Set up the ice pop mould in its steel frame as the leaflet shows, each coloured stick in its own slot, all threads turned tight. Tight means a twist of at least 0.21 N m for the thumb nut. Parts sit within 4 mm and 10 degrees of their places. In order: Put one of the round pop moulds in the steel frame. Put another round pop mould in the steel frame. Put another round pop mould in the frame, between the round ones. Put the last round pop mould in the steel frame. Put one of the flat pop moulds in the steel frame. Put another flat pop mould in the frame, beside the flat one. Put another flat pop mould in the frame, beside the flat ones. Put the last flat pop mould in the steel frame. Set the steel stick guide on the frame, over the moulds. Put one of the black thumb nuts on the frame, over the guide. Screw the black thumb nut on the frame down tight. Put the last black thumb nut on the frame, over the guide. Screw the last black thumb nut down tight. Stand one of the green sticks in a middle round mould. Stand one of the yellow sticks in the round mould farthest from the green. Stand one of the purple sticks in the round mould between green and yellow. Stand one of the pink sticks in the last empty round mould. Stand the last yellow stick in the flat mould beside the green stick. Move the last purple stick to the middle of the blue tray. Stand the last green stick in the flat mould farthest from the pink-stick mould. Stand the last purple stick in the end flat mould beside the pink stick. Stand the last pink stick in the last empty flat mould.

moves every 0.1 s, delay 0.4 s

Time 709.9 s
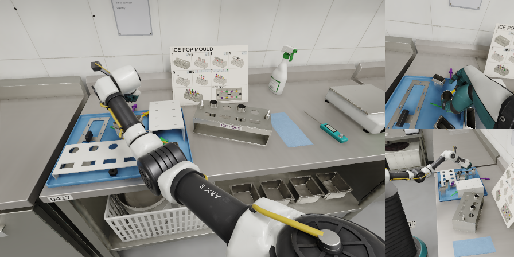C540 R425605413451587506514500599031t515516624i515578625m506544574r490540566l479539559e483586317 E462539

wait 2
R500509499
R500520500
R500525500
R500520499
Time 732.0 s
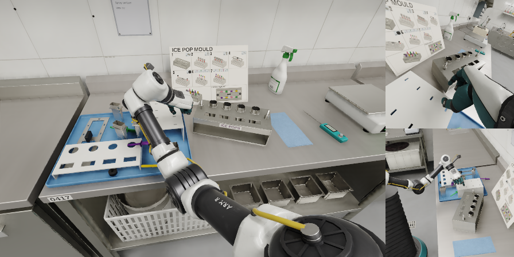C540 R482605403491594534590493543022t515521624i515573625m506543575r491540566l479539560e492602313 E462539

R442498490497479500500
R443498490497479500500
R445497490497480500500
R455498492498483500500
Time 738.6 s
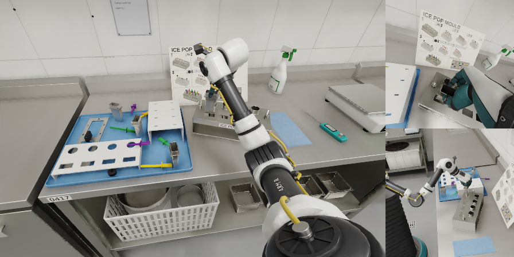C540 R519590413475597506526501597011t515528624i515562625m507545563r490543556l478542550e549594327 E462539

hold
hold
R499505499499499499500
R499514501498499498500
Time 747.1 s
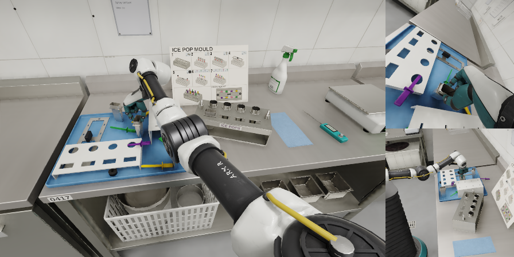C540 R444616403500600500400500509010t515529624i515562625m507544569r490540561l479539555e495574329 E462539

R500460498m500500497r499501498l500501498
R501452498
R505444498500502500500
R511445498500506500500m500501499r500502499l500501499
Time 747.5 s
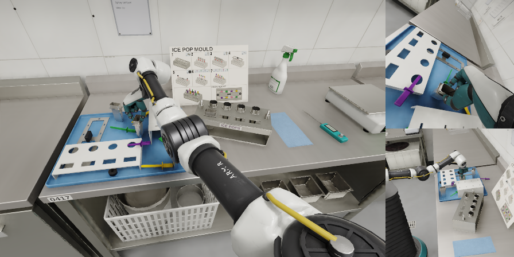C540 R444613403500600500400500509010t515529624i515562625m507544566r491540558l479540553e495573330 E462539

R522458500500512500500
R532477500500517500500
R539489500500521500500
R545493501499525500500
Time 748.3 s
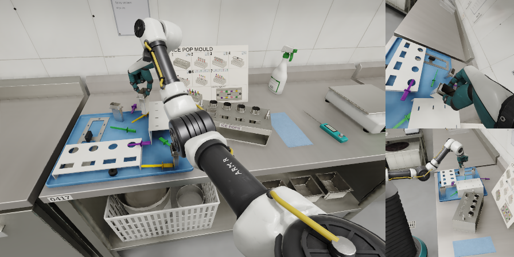C540 R458584404499600501407499536010t515529624i515562625m507545563r490542556l478542551e503578332 E462539

R551498502499528500500
R551498502499528500500
R551498502500528499500
R550498502500528499500
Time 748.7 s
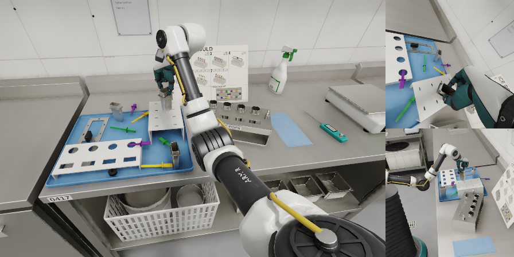C540 R480584405500600501430499571010t515529624i515562625m507545563r490542556l478542551e518588332 E462539

R551498502500529499500
R551498502500529500500
R551499502500529500500
R551500502500528499500
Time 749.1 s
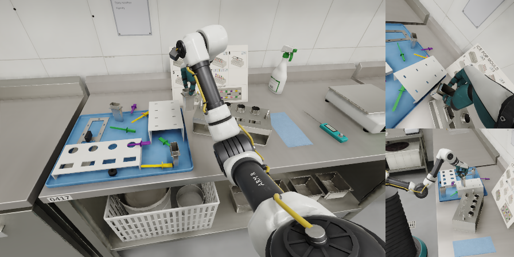C540 R502584407500600500464500593010t515529624i515562625m507545563r490542556l478542551e532592331 E462539

R545505502500525499500
R528514500500516500500
R513517499500508500500
R503509499
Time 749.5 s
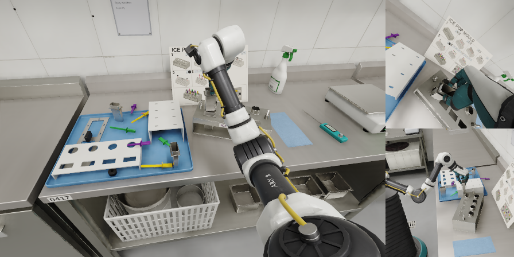C540 R523584408500600500506500600010t515529624i515562625m507545563r490542556l478542551e545591330 E462539

R500501498500500499500
R499497498
hold
hold
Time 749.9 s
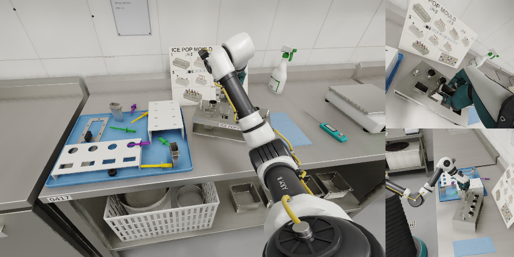C540 R534590409500600500526500597010t515529624i515562625m507545563r490542556l478542551e552593328 E462539

hold
hold
hold
hold
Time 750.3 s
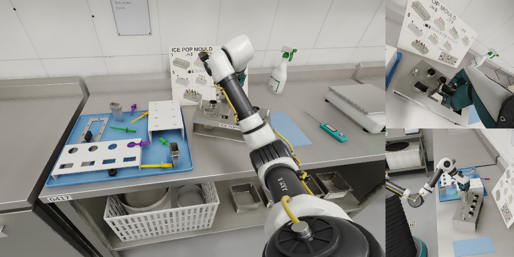C540 R534590409500600500526500597010t515529624i515562625m507545563r490542556l478542551e552593328 E462539

R499498499
R498498499
hold
hold
hold
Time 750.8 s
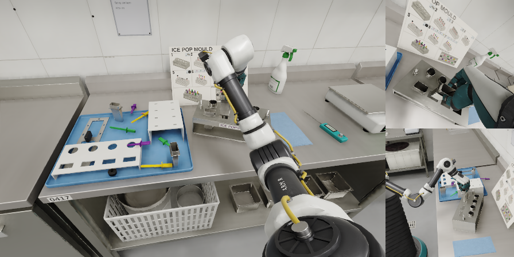C540 R534590409500600500526500597010t515529624i515562625m507545563r490542556l478542551e551593328 E462539

R501503499499501500500
R502509500
R502517500
R501521499
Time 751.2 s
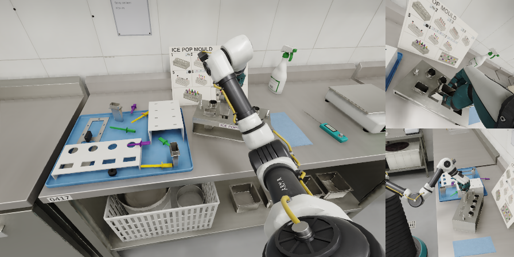C540 R533590409500600500526500597010t515529624i515562625m507545563r490542556l478542551e551593328 E462539

R500525498
R499527498
R499525498
R500522498
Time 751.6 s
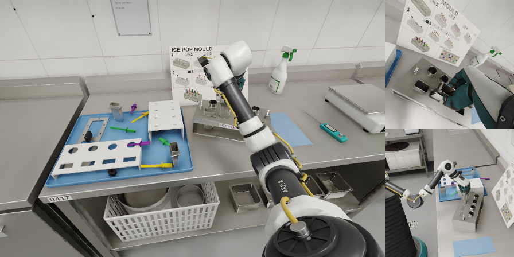C540 R534597409500600499527501596010t515529624i515562625m507545563r490542556l478542551e553595326 E462539

R500517499
R500511499t501508498i501493498
R499505499t500503499i500498499
Rt500499500i500501500
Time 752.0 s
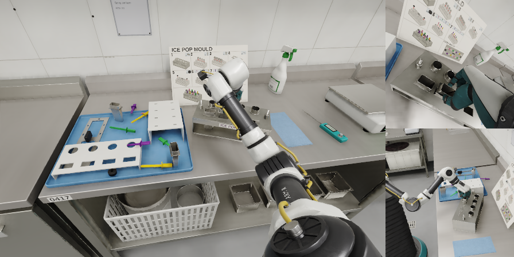C540 R534609409500600499527501596010t515529624i515562625m507545563r490542556l478542551e556599322 E462539

Rt500497500i500503500
Rt500497500i500504500
hold
Ri500503500m500500501r500500501l500500501
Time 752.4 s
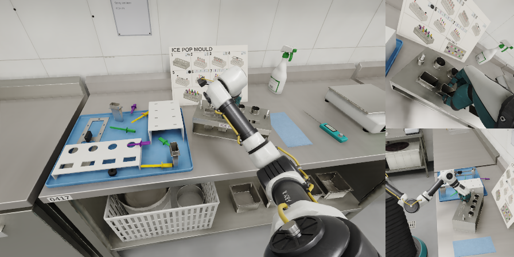C540 R534612410500600499526501596012t515527624i515563625m507545563r490542556l478542551e557601320 E462539

Ri500502500m500499505r500500503l500498504
R500498498i500502500m500499506r500499504l500499503
Rm499500506r500498507l500499504
Rm499500506r500500504
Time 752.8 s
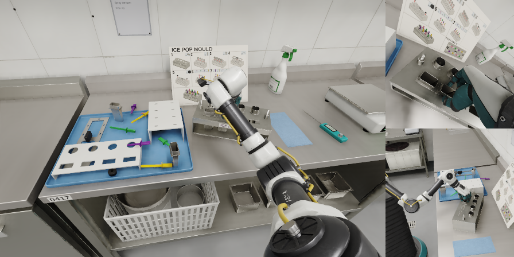C540 R534612410500600499526501596017t515525624i515567625m507545563r490542556l478542551e557601320 E462539

Rm500500502r500500503l501498504
Rm500500502r500500502
R500496498m500500502r500499503l501499503
R499487498
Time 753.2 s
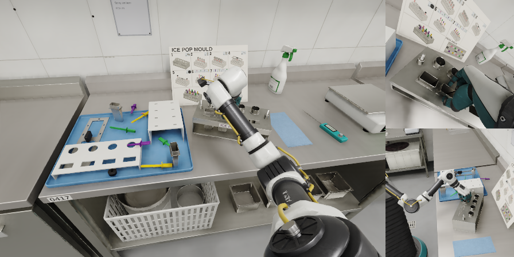C540 R534612409500600499526501596018t515524624i515569625m506544570r490541563l478540556e557601320 E462539

R497478496500497500500t500497500i500503500m500500502
R489473490501489499500
R482474483502480498500
R478481480501475497500
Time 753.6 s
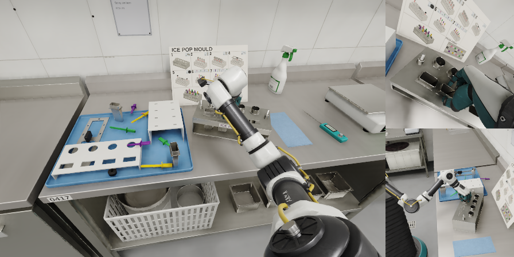C540 R534611409500600499527501596018t515524624i515570625m506544573r490540566l479539559e557600321 E462539

R477487479500473497500
R475495481499473497500
R474500482498473497500
R474504482498473497500
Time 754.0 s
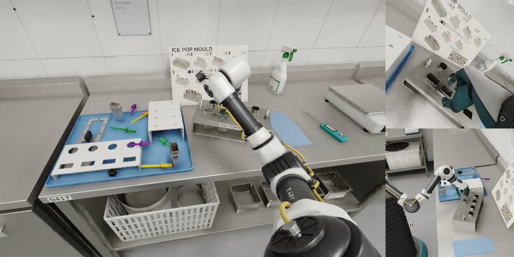C540 R528601404503600501503499600022t515522624i515572625m506544574r490540566l479539559e562597321 E462539

R474504482499473497500
R476503481499474497500
R475503480499474497500
R476503480500473498500
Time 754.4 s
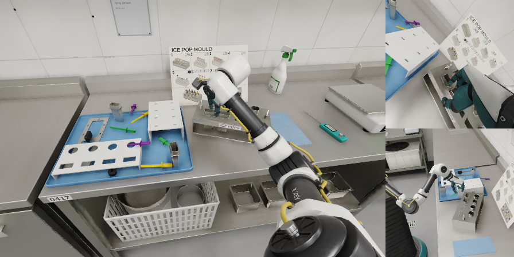C540 R518601397508600501464502593022t515522624i515572625m506544574r490540566l479539559e564596320 E462539

R477502479501473498500
R478502478502473499500
R477502477502473499500
R478501477503474499500
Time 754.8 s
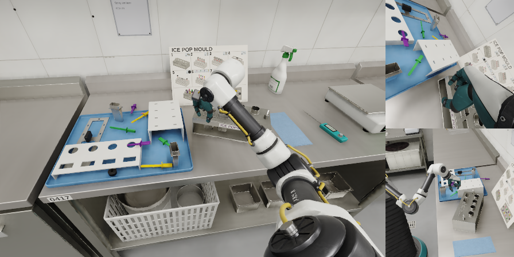C540 R508604389512599505431505573022t515522624i515572625m506544574r490540566l479539559e563598320 E462539

R478500477503474500500
R478500475503473501500
R479499474504473501500
R480499474505474502500
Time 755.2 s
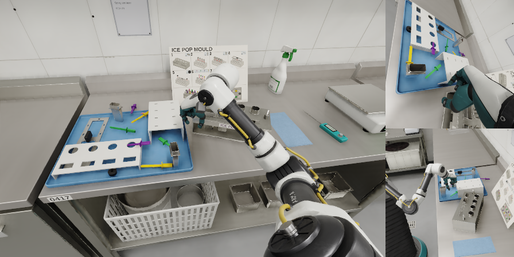C540 R499605381511599513409504541022t515522624i515572625m506544574r490540566l479539559e562600319 E462539

R481499474504475502500
R484499478504478502500
R487498483503483502500
R492498490501491501500
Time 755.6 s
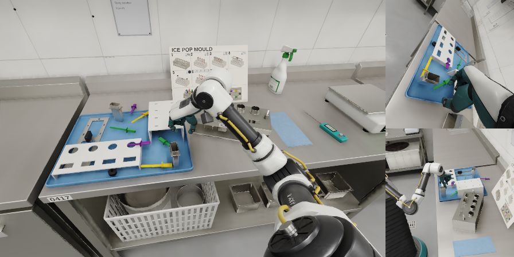C540 R490605371503598522400502503022t515522624i515572625m506544574r490540566l479539559e561602318 E462539

hold
hold
hold
hold
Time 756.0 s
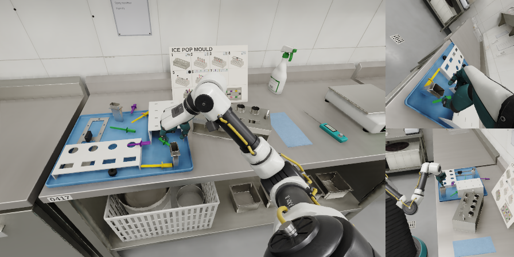C540 R484605364495597526402500479022t515522624i515572625m506544574r490540566l479539559e559603318 E462539

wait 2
R500510498500499500500
R500520497
R500524497
R500520498
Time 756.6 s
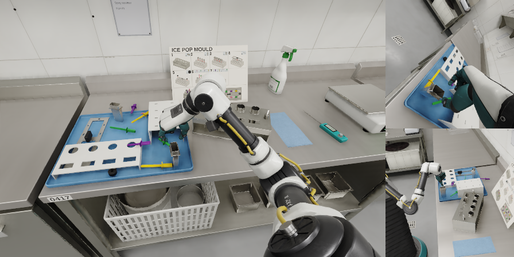C540 R484605364495597525402500479022t515522624i515572625m506544574r490540566l479539559e559603318 E462539

R500513498
hold
hold
R499498499t500504500i499497500
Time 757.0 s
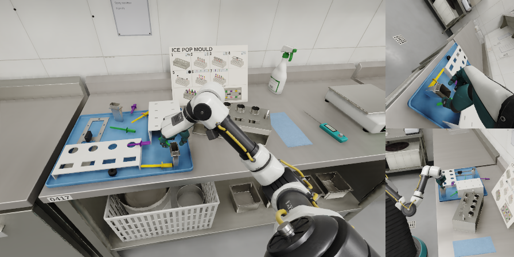C540 R484615363494597525402500478022t515522624i515572625m506544574r490540566l479539559e561607314 E462539

hold
Ri500496500
R499498499t500503500i500496500
Ri500496500
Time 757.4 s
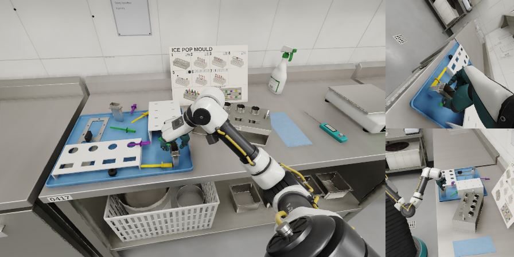C540 R484616363494597525402500478021t515522624i515572625m506544574r490540566l479539559e561607313 E462539

Rt500503500i500496500
Ri500496500
Rt500503500i500496500
Ri500496500
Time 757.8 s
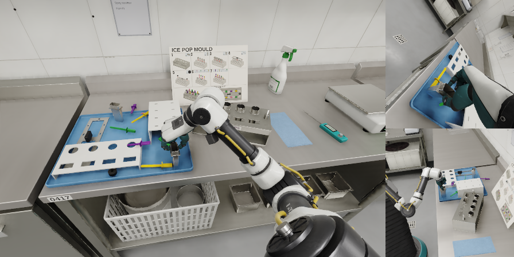C540 R484616363494597525402500478014t515527624i515568625m506544574r490540566l479539559e561607313 E462539

Rt500501500i500498500
Rt500505499i501495498m500500499r500500499l500500499
Rt501509498i502491497m500500497r500500497l501500497
Rt501510497i502490497
Rt501511497i501490497m500500497r500500497l501501497
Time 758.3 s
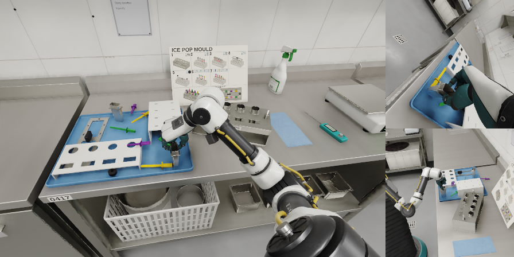C540 R484616363494597525402500478011t515528624i515564626m506544574r490540566l479539559e561607313 E462539

Rm500500497r500500497l501500497
Rm500500497l500500498
Rm500500497r500500497l500500498
R499496499
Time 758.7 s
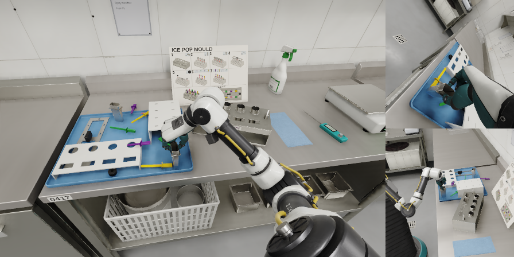C540 R484616363494597525402500478010t515529624i516563625m506544571r490540563l479539556e561607313 E462539

R500487499m500500497r500501497l500501498
R502478501501502500500
R509476510500510498500m500500497
R517479519499518497500m500500497r499501498l500501499
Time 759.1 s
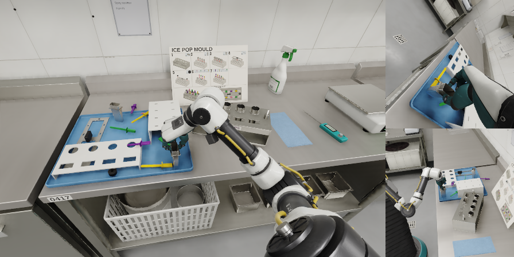C540 R484616363494597525402500478010t515529624i515563625m507544567r490540559l479539554e560607313 E462539

R523483526499523496500
R525487529500525495500
R526488529500526495500m500501500r500502499l500501499
R526488527500527496500
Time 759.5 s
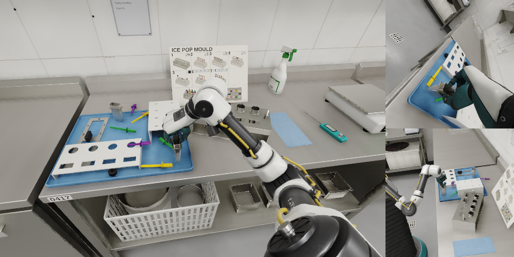C540 R488608368500597525400502491010t515529624i515563625m507544564r490541557l479540552e563602317 E462539

R527486525501527496500
R528486523501527497500
R528485520501527498500
R528485518502527499500
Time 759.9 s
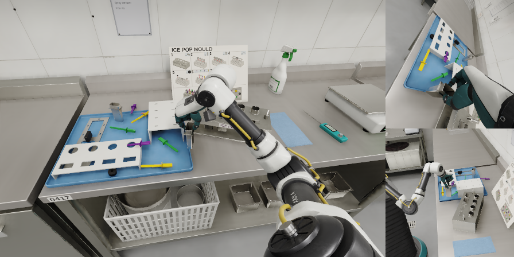C540 R500603380515597521404508528010t515529624i515563625m507545563r490543556l478542551e563598319 E462539

R528484517502527499500
R528483515502527500500
R528483513503527500500
R528483511504527500500
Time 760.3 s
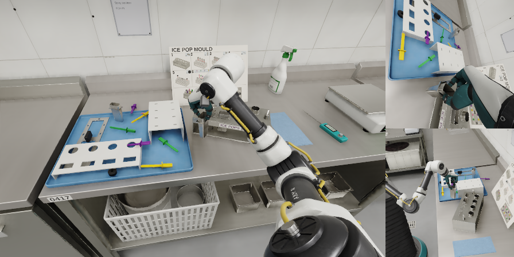C540 R513598389524596514423510563010t515529624i515563625m507545563r490543556l478542551e563596321 E462539

R527484509504527501500
R528484508504527502500
R528486509503526502500
R528491510503526501500
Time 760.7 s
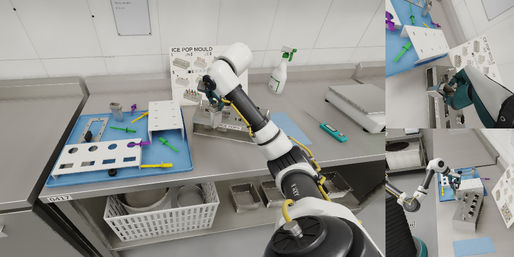C540 R525591395528596507453507588010t515529624i515563625m507545563r490543556l478542551e562593323 E462539

R528498513502527500500
R527504514502527500500
R523507513501523499500
R518508511501517499500
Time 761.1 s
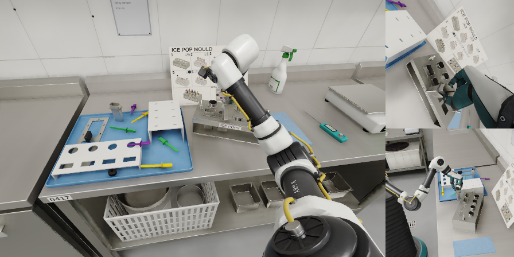C540 R537587399526597501490502599010t515529624i515563625m507545563r490543556l478542551e561591325 E462539

R510505506500509499500
hold
hold
hold
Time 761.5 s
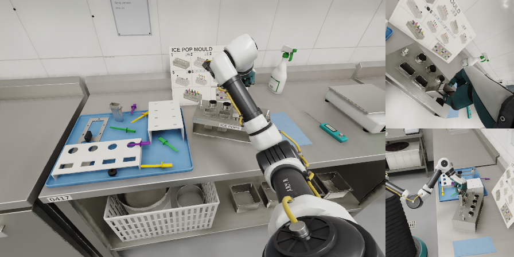C540 R547590405525597494523500597010t515529624i515563625m507545563r490543556l478542551e555592327 E462539

hold
hold
hold
R501505498
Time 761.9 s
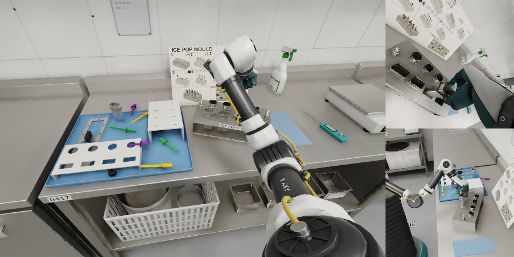C540 R548590405525596493526500597010t515529624i515563625m507545563r490543556l478542551e553593327 E462539

R503514498500499501500
R503523498
R501529498
R499532498
R499531498
R499524499
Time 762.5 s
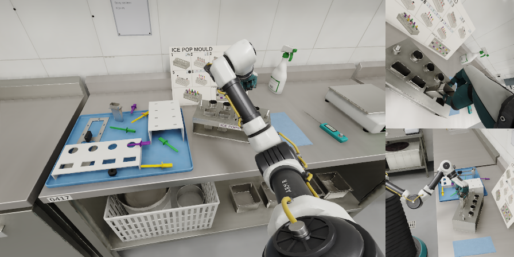C540 R549595405525597493525501597010t515529624i515563625m507545563r490543556l478542551e558594324 E462539

R500515499t501508498i501493498
R500507499t500503499i500498499
Rt500499500i500501500
Rt500497500i500503500
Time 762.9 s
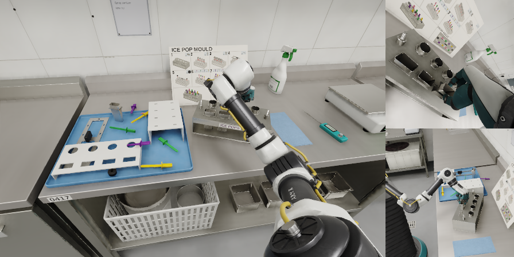C540 R549608405525597493525501597010t515529624i515563625m507545563r490543556l478542551e562599320 E462539

Rt500496500i500503500
hold
Ri500502500m500499503r500498502l500499502
Ri500502500m500499506r500499504l500499503
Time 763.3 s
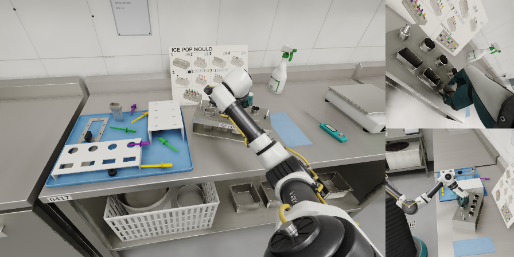C540 R549612405525597493525501597012t515528624i515565625m507545563r490543556l478542551e562599319 E462539

Rm500500506r500498507l501498506
Ri500501500m500500506l500499504
R499498498m499499505r500500504
Rr500500502l500500502
